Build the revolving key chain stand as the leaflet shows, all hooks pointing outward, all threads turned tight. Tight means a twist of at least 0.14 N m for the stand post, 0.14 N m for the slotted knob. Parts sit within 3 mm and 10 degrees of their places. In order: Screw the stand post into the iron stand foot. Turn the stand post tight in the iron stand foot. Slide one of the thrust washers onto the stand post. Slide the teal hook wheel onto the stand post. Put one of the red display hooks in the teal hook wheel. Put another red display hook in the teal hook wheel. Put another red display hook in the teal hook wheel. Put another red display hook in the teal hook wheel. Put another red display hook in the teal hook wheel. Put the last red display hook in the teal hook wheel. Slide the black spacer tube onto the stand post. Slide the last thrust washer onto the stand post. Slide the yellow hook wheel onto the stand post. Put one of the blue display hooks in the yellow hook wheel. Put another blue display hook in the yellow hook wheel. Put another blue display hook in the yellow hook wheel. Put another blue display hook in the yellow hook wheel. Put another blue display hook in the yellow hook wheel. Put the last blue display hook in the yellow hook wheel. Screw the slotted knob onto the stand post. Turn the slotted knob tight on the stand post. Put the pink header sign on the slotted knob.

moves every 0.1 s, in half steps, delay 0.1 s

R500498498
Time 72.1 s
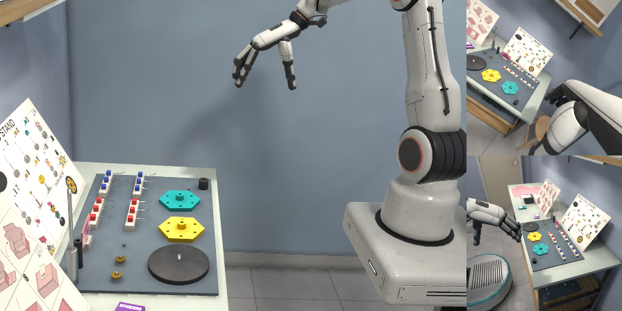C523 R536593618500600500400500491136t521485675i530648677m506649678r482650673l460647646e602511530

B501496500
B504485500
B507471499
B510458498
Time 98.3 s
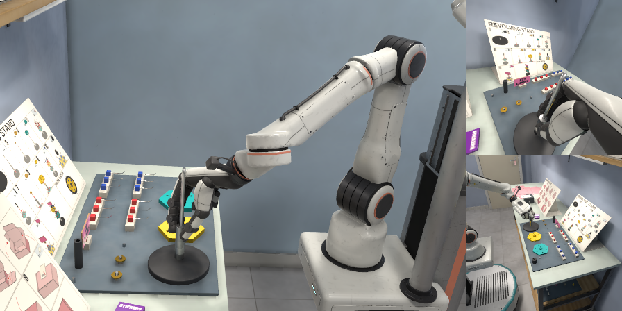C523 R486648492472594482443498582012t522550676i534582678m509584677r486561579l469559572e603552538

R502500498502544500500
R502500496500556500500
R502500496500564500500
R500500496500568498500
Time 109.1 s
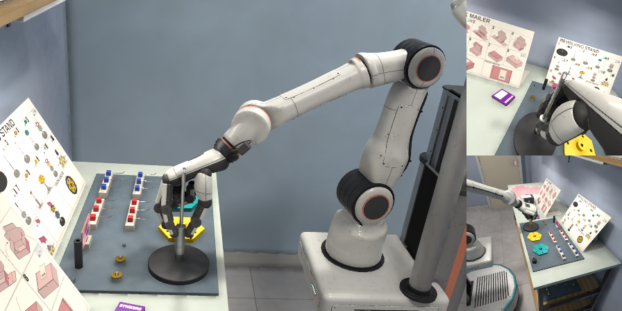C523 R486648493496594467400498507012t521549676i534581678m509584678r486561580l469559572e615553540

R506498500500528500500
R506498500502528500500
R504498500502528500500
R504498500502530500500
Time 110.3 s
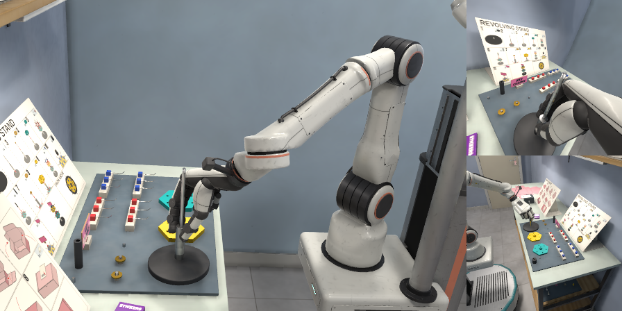C523 R486648492470594486453498588012t522549677i534581678m509584678r486561580l469559572e602552537

R502498494500578498500
R500498496500578498500
R500498496500578498500
R500498496500578498500
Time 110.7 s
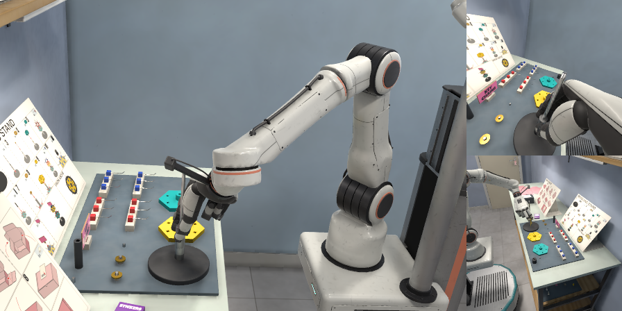C523 R486648492467594505509498600012t522549677i534581678m509583678r486561580l469559572e585554522

R498498496500576500500
R498498498500574500500
R498498498498564500500
R498498500498552500500
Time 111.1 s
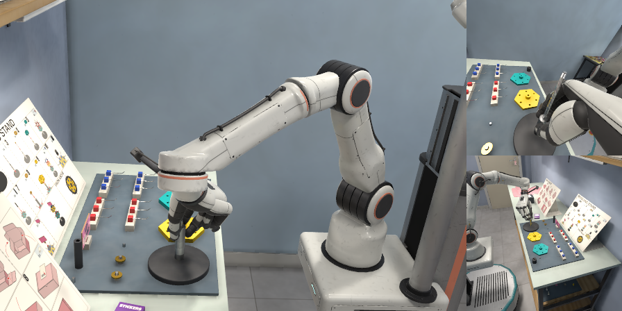C523 R486648492475594522561498579012t522549677i534581678m509583678r486561580l469559572e567563510

R500498500498540500500
R500498500498526500500
R502498502500514500500
R502498502500504500500t502514496i498492497m500492497
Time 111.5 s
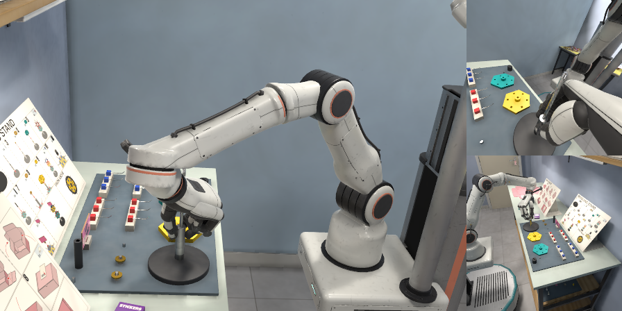C523 R486648492481594527579498561012t522549677i534581678m509583678r486561580l469559572e558568507

Rt502511496i498493497m500493497r499501499
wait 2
Rt501512497i498494498m500494498
R502496502500498500500t501506499i499497499m500497499
R502498502500496500500t500500501i501500500m500501500
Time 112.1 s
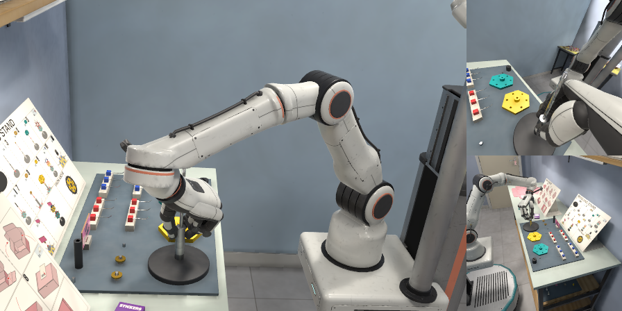C523 R486649492482594528580498560012t522548676i534581678m509583678r485561579l469559572e558569507

R502498502500490500500t500499500i500501500
R504498502500480500500t500498500i500502500m500502500
R504498504500464500500t500498499i499502500m500502500
R506496504500452502500t500497500i500503500m500504500
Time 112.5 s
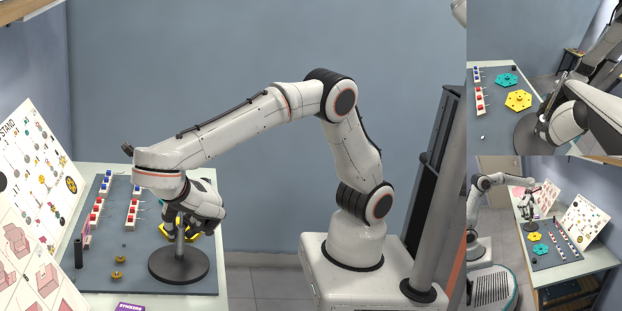C523 R486649492480594526575497566016t522546677i534583678m509585678r485561579l469559572e560567507

R506496504500440502500t500494500i500509500m500508500r500499502l500499502
R506496506500428500500t499496500i500508500m500506500r500497509l501497508
R506496506500424500500r500498507l501498505
R506496506500422500500r501496507l501498508
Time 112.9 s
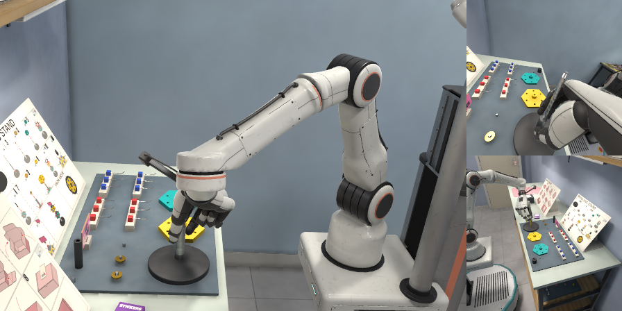C523 R486649492470594513533498595029t522541677i534591678m509592678r485559585l469557577e573560513

R506496506500422500500r501497505l501499506
R503496508500424500500
R502496508500424500500r500500503
R502496508500424500500
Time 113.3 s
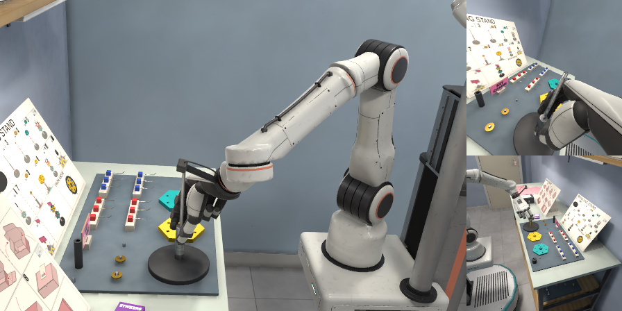C523 R486649492468595494475498597030t521541676i534592678m509592678r486555591l470556584e590553527

R499496510498424500500r500501502
R499496510498424502500
R500496508500430502500r499501502l500500501
R500496506500436502500
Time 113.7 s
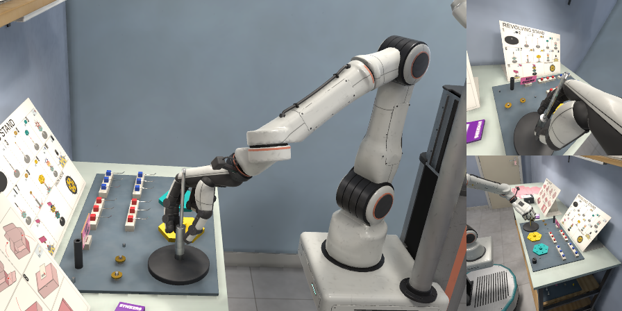C523 R487649492477595477426498567030t521541676i534592678m509592678r486556593l470556584e607552541

R498496506498446502500
R498496508498458502500
R498496506500468502500
R498496504500472500500
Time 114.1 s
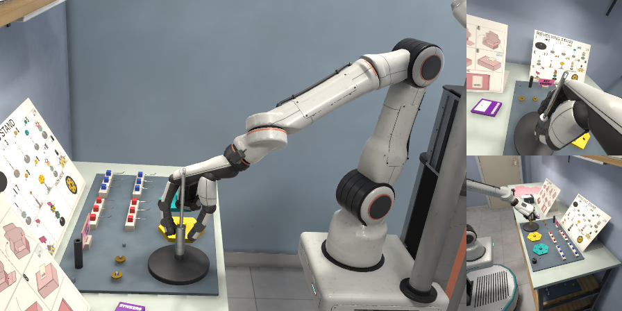C523 R487648492487595470407498536030t521541676i534592678m509592678r486557594l469556585e616553544

R498498504500472500500
R496498504498472500500
R496498504498474500500
R498498504498474500500
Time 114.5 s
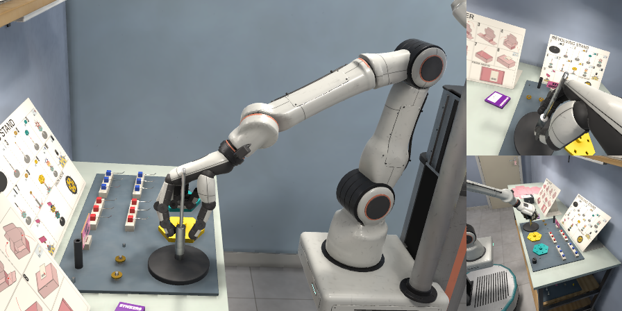C523 R487648492494595468401499515030t521541676i534592678m509592678r486557594l469556585e617553542

R498498504500474502500
R498498502500474502500
R498498502498472500500
R498500502498470500500
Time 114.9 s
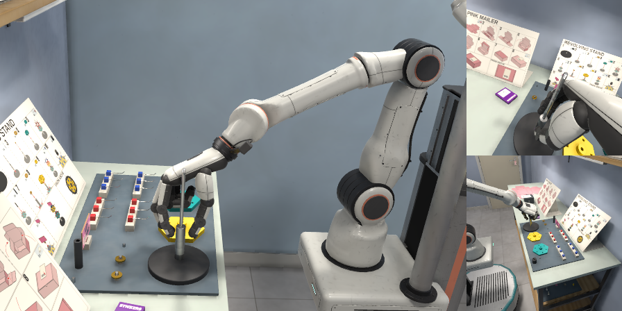C523 R486648493500595468400498495030t521541676i534592678m509592678r486557594l469556585e615553540

R498500502500464500500
R498498500500460500500
R498498500498458500500
R496500500498450500500
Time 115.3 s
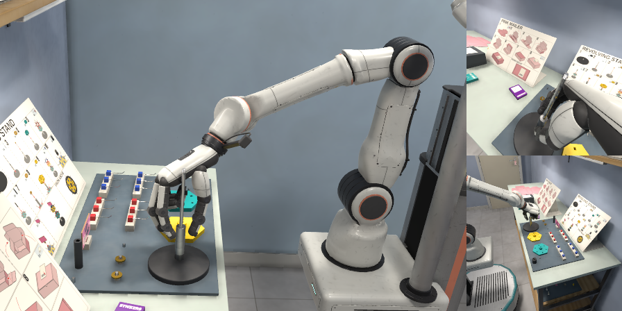C523 R486648493508595469405498468030t521541676i534592678m509592678r486557594l469556585e608552537

R496500502500440500500
R496500500500430498500
R496500498498424498500
R496502498498424498500
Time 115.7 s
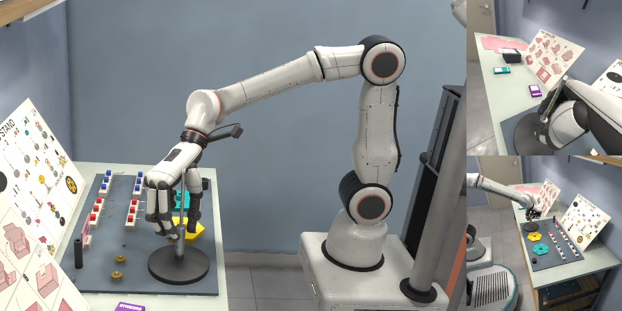C523 R486648493520595475425498434030t521541676i534592678m509592678r486557594l469556585e591552536

R496502498500422498500
R498500498500422498500
R498500496500422496500
R500502496500422496500
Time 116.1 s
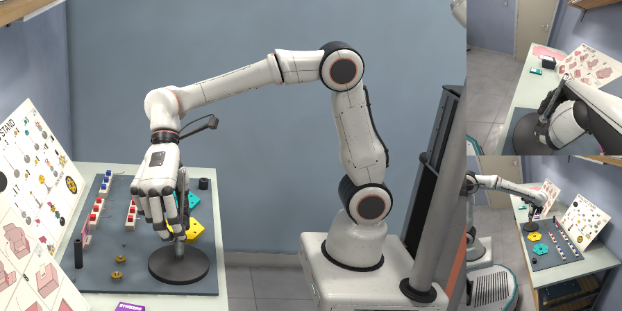C523 R485648493530595492480498402030t521541676i534592678m509592678r486557594l469556585e569557535

R500502496502422496500
R502500496502428496500
R502500494502438496500
R504500498502452496500
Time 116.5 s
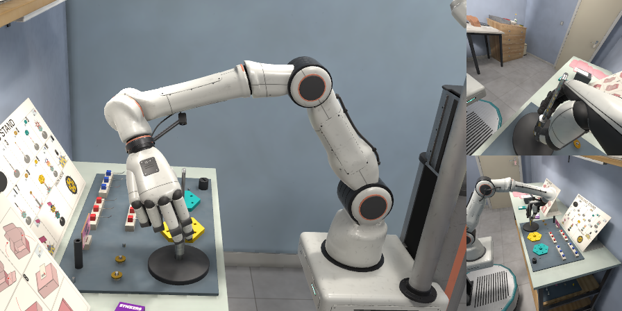C523 R485648492530595509534498406030t521541676i534592678m509592678r486557594l469556585e551567530

R504500498502464498500
R502500500502478498500
hold
R502500504502498498500
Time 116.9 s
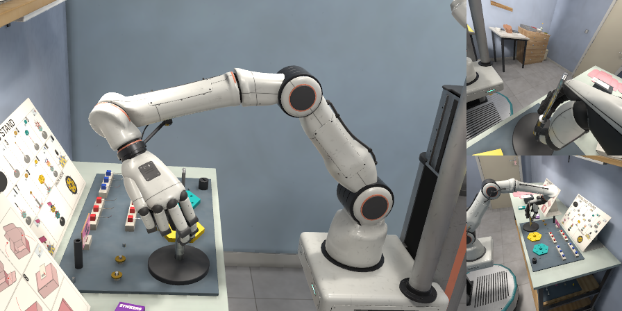C523 R485648492528595516555498417030t521541676i534592678m509592678r486557594l469556585e545572526

R502500502
hold
R502498502t500504500i500494500m500495500
hold
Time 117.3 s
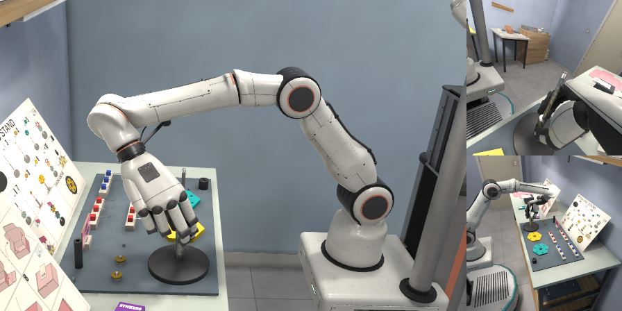C523 R485649492529594517555498417030t521541676i534592678m509592678r486557594l469556585e545573525

Rt500504500i500494500m500495500
R502498504t500504500i500494500m500495500
Ri500494500m500495500
R502498502t500504500i500494500m500495500
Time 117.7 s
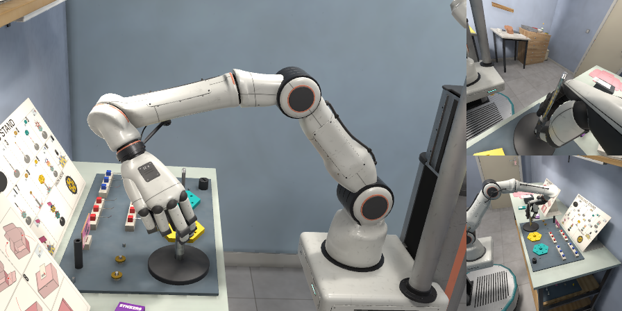C523 R485648493529594517555498417017t521546676i534584679m509586678r486557594l469556585e545573526

Rt500504500i500498499m500500499
Rt500505498i499496498m500496498r500500499l501500499
Rt501512496i498494497m500493496r500500496l501500496
Ri498493498m500492497
Rr500500496l501501496
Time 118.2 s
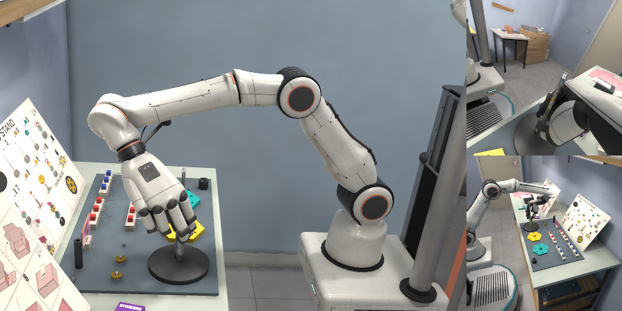C523 R485648493529594517555498417013t522549676i534581678m509584678r486557592l470556583e545572526

Rt501510497r500500496l501501496
Rr500501496
Rr500501496l501501497
R502498502500506500500r500501496l500501497
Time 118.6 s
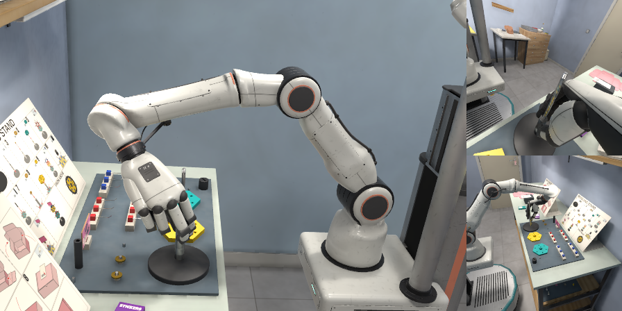C523 R485648493529594517555498417013t522548676i534581678m509584678r486557587l470557578e545572526

R502498502500516500500
R500498504500530500500m499494498r500501496l500501497
R500498506500542500500l500501497
R502498506500554502500t501512496m499493497r500501497l500501497
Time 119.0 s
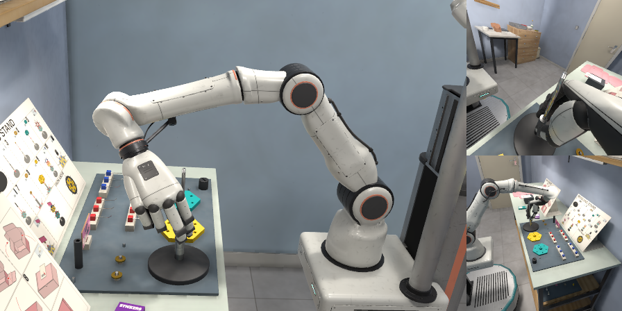C523 R485648493531594514545498411013t521548676i534581678m509584678r486557583l469558575e546571527

R502498508500568502500t501514496i499493497m500492497r499502498
R503498508500576502500t502516495i498492497
R503498508500578504500r499502499
R505496508500578504500m499491496r500502499
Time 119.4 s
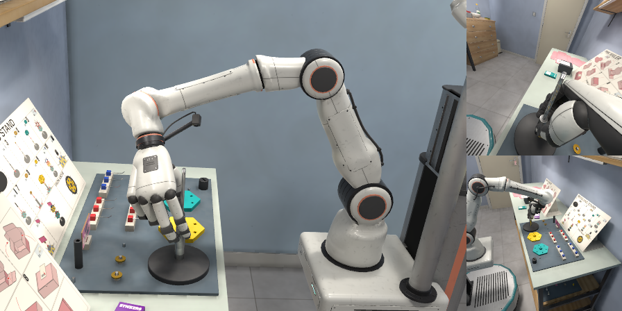C523 R486649493534594496492499400012t521549676i534580678m509584678r486559580l469559572e558563533

R505498508500580504500
R506498506500580504500
R508498506500578504500
R508498504500576502500
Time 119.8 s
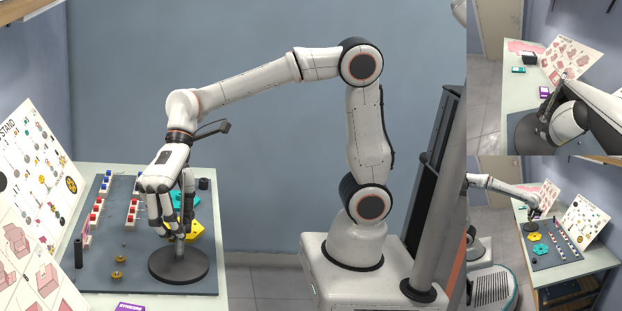C523 R486649493527594480444499417012t521549676i533581678m508584678r486561579l469559572e580554536

R508498504502574502500
R508496504502566502500
R508496502502554502500
R506498502502546502500
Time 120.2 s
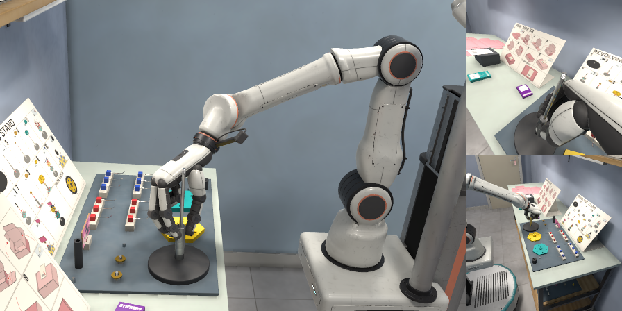C523 R486648493512594468407499462012t521549676i533581678m508584678r486561579l469559572e601552536

R506498502502542502500
R506498502502538502500
R506498502502532500500
R506498502502528500500
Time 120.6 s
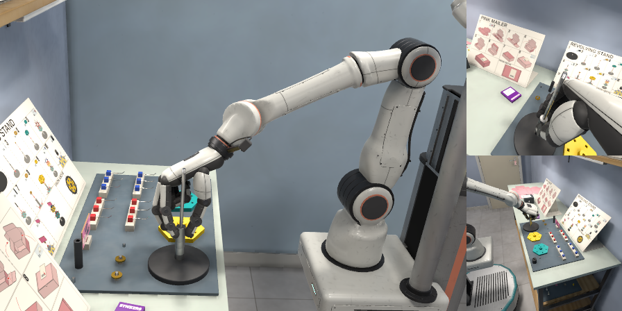C523 R486648493501594466400498492012t522549676i533581678m508584678r486561579l469559572e612552538

R504498502502526500500
R504498500502526500500t500515496m500492497
R506498500502526500500
R506498500502528500500
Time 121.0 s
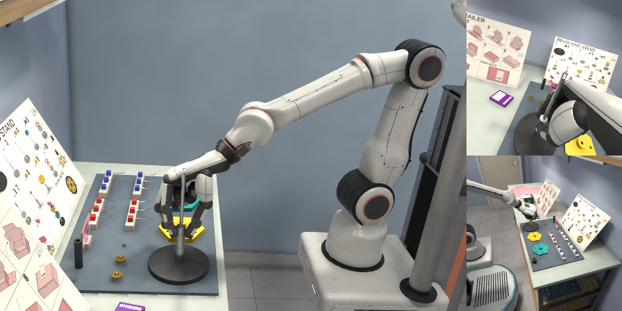C523 R486648493495594467400498509012t522549676i533581678m508584678r486561579l469559572e616553541

R504498500500528498500
R504498502500528498500
R504498500502530500500
R504498500502530500500
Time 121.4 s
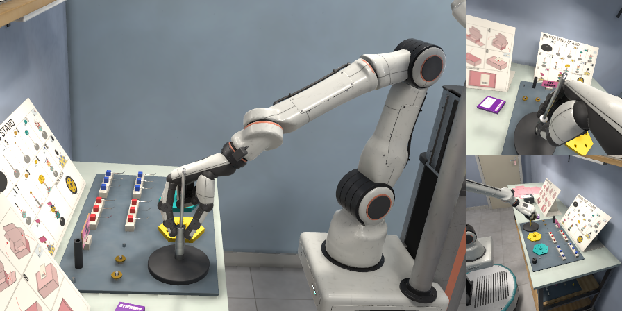C523 R486648492488594469405498532012t521549676i533581678m508584678r486561579l469559572e617553543

R504500500500536498500
R504500500500550498500
R506498498500560500500
R506498496500568500500
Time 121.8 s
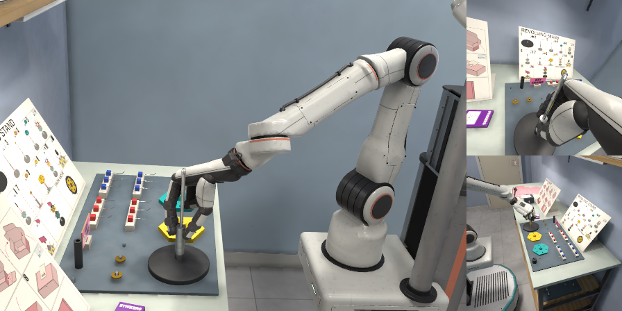C523 R486648492479594475420498561012t521549676i533581678m508584678r486561579l469559572e613553543

R504498496500576498500
R504498496500576498500
R502498496500576498500
R502498496500578498500
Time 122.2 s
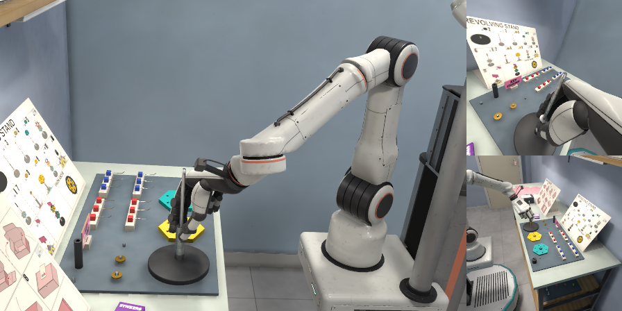C523 R486648492468594490465498594012t521549676i533581678m508584678r486561579l469559572e598552534

R502498496500576498500
R502500496500576498500
R500500498500578498500
R500500498500578498500
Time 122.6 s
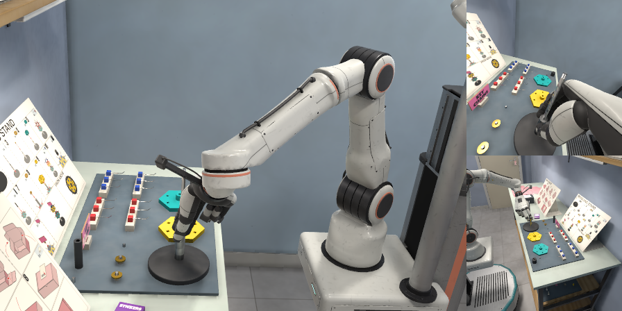C523 R486648492467594507515498599012t521549676i533581678m508584678r486561579l469559572e580556518

R500500498500574498500
R500500498498564500500
R500500500498556500500
R502500500500540500500
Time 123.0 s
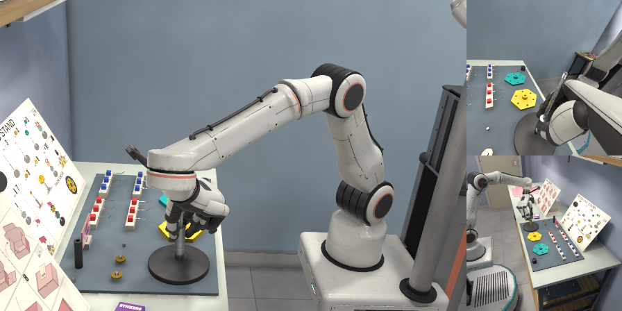C523 R486648492477594524569498573012t521549676i533581678m508584678r486561579l469559572e564565508

R502500500500528500500
R502500502498514500500
hold
hold
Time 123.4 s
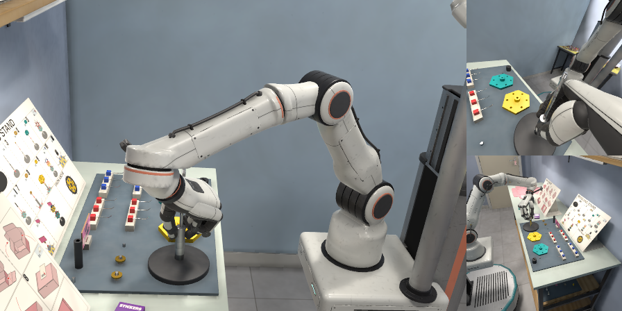C523 R486649492482594528581498559012t521549676i533581678m508584678r486561579l469559572e557569507

Rt500507498i499496499m500496499
R504498502500496500500t500499500i500499500m500499500
R506498502500486500500i500501500m500501500
R506500502500476500500t500499500i500502500m500502500
R506498502500464500500t500498500i500502500m500503500
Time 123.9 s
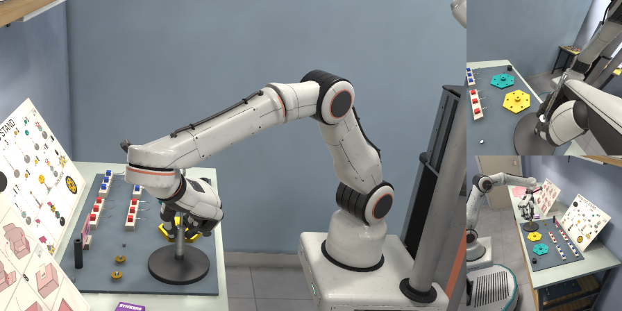C523 R486648492481594527578498562014t522548676i534582679m508585678r486561579l469559572e559568507

R506498504500452500500t499497500i500503500m500503500
R506496506500436500500t500493500i500509499m500506500r500498505l501498504
R505496508500426500500t500495500l500498504
R507496508500424500500i500506500r500498510l501498508
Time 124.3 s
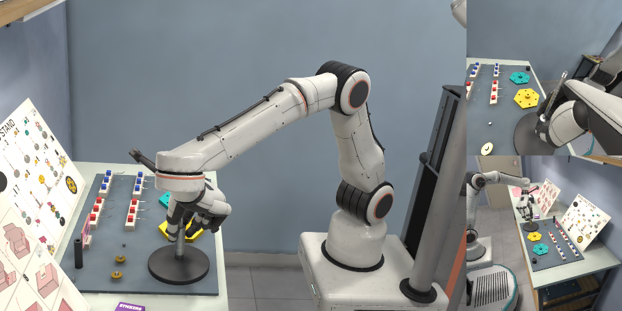C523 R486649492474594521558498582020t521545676i534585679m508588678r486561579l469559572e568562510

R505496508500422500500i500501500r500498507l501498506
R506496506500422500500r500500505l501500504
R503496508500422500500r500500503l500500502
R503496508500422500500r500500503l500500503
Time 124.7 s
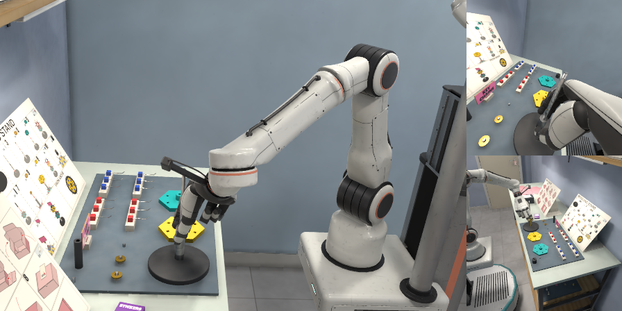C523 R486649492467594501497498600030t521541676i534592678m508592678r486558590l470556581e585554522

R502496508500422500500
R502496508500422502500r500499502
R502498508498424502500l501500501
R502498508498428500500
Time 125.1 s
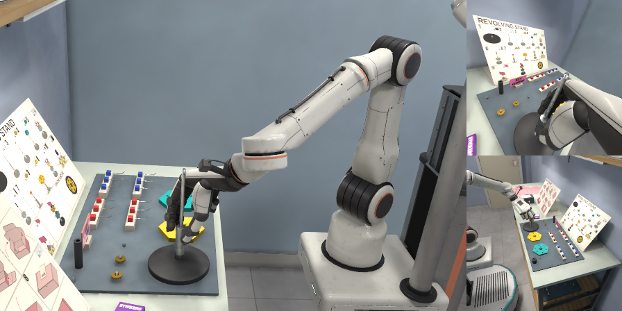C523 R486648492473595483443498582030t521541676i534592678m508592678r486557593l469556584e602552538

R500498508500432500500
R498496506500444502500
R498496506498458502500
R500498504498468502500
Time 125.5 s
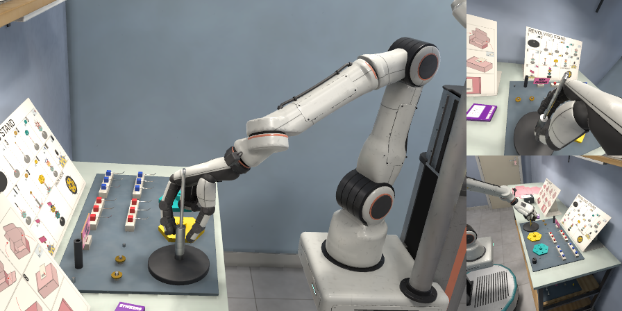C523 R486649492485595472411499545030t521541676i534592678m508592678r486557593l470556584e614553543

R500498504500470502500
R500498504500472502500
R498498504500472502500
R498498504498472502500
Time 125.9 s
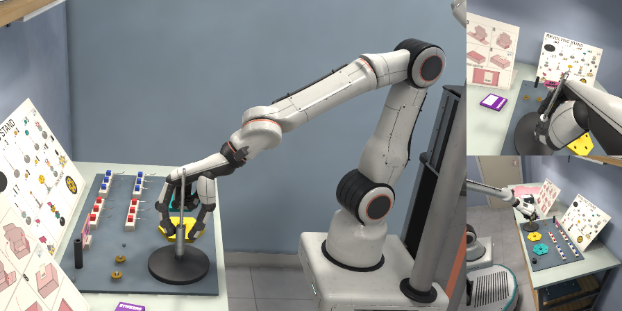C523 R487649492491595469403499523030t521541676i534592678m508592678r486557593l470556584e617553542

R498498504498474500500
R498498504500474500500
R498498502500472500500
R498498502498474500500
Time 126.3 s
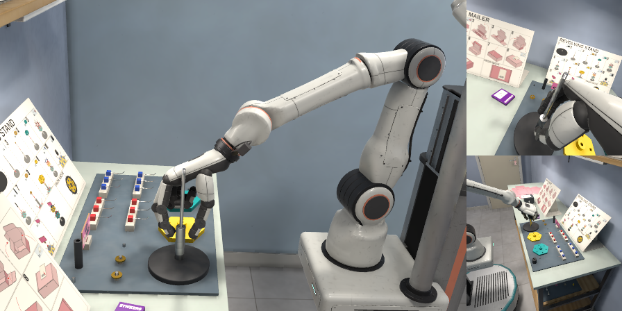C523 R486648493498595468400499503030t521541676i534592678m508592678r486557593l470556584e615553540

R500500502498472500500
R500500502500464502500
R498500502500460502500
R496498500498460500500
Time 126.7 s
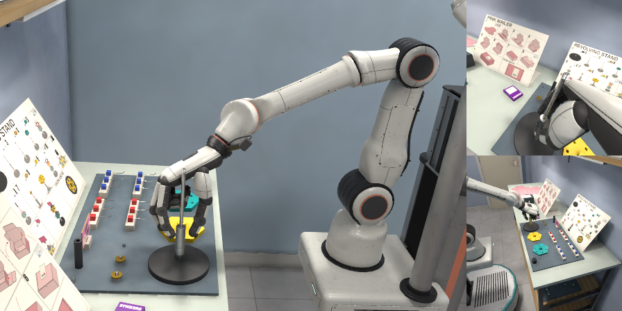C523 R486648493505595468402498480030t521541676i534592678m508592678r486557593l470556584e610552538

R496498500498452500500
R496500502500440500500
R496500500500430498500
R496500500498424498500
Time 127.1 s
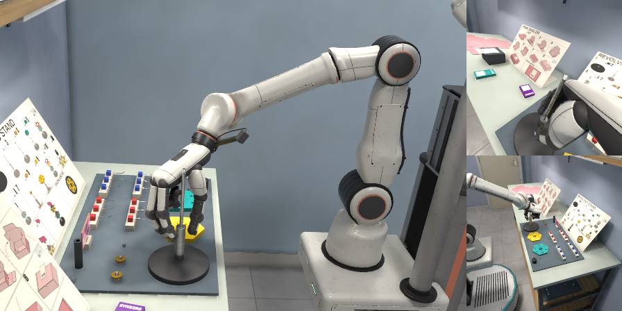C523 R486648493514595471412498452030t521541676i534592678m508592678r486557593l470556584e598552536

R496502500498422498500
R496502498500422498500
R498502496500424498500
R500500496500422496500
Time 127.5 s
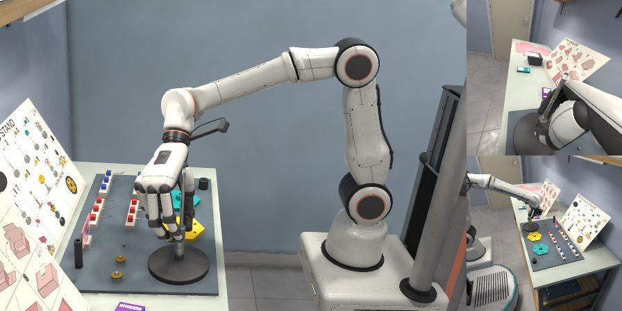C523 R486648493527595483452498412030t521541676i534592678m508592678r486557593l470556584e575556536

R500500496500422496500
R500502496502420498500
R500502496502428498500
R502500496502438496500
